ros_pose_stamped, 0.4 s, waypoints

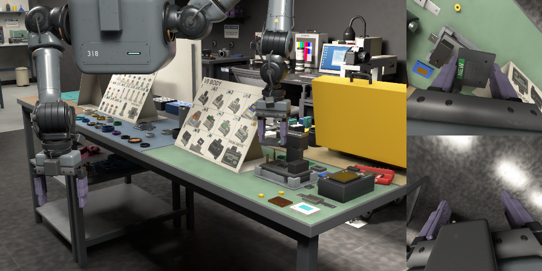R 511 -10 957, 0 0 -100, 0 -100 0, 94. L 129 495 1019, 0 0 -100, -29 -96 0, 57. Base. Camera 1501 492 1393, -96 -15 -26, -15 99 -2
right_pose: {position: {x: 0.5109, y: -0.0103, z: 0.9568}, orientation: {x: -1.000, y: 0.000, z: 0.000, w: 0.000}}
right_gripper: {position: 0.0940}
left_pose: {position: {x: 0.1293, y: 0.4949, z: 1.0188}, orientation: {x: -0.989, y: 0.149, z: -0.002, w: 0.000}}
left_gripper: {position: 0.0568}
base: {forward: 0.0000, left: 0.0000, turn_left: 0.000}

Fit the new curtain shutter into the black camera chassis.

left_pose: {position: {x: 0.1121, y: 0.5130, z: 1.0114}, orientation: {x: -0.993, y: -0.117, z: -0.002, w: 0.002}}
left_gripper: {position: 0.0470}
base: {forward: -0.0001, left: 0.0000, turn_left: 0.000}
